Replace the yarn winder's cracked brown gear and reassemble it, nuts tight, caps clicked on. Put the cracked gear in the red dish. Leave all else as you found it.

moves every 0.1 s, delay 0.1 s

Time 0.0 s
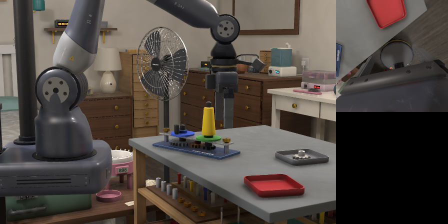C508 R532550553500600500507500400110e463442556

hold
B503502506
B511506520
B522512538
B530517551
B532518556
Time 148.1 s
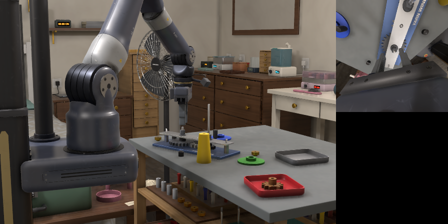C508 R509571671500600500492500400040e477453619

R479499525500451500500
R478501525500451500500
R478503526500451501500
R479505525500452501500
R479507525501451500500
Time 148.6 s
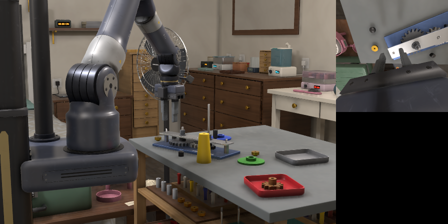C508 R497572685500600499575500434040e471456627

R480510524501452500500
R482517521500458500500
R484523518500465500500
R491522510500480500500
R498517502
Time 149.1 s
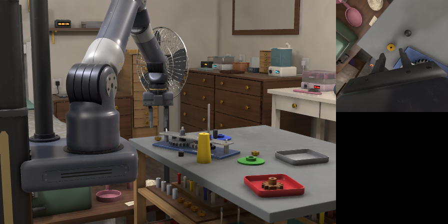C508 R488581697500600499600500505040e468464637

R500509499501499500500
hold
hold
hold
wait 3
R500508499
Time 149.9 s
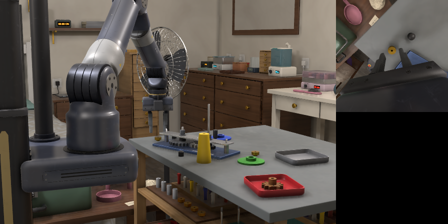C508 R488585697500600500600500508040e468467639

R500516499
R500516499
R500511500
hold
R499501499
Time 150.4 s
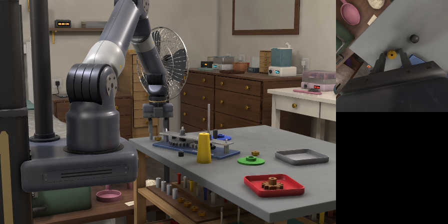C508 R488592697500600500600500507040e469470642

R499499499500500500460
R500499499
hold
hold
hold
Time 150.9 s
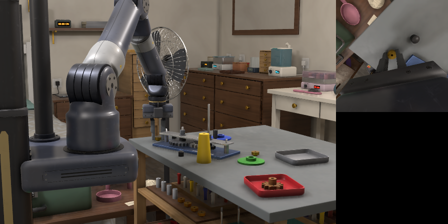C508 R488592697500600500600500508023e469470642

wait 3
R500492499
R500484499500499500500
R501479496500488500500
R502478494500475500500
R503480492500463500500
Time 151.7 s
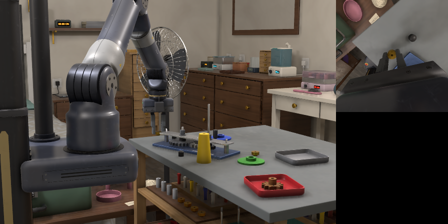C508 R488585697500600500598500520023e469467640

R504484490500455500500
R505487489500451500500
R505488489500450500500
R505488489500450500500
R505488488500450500500
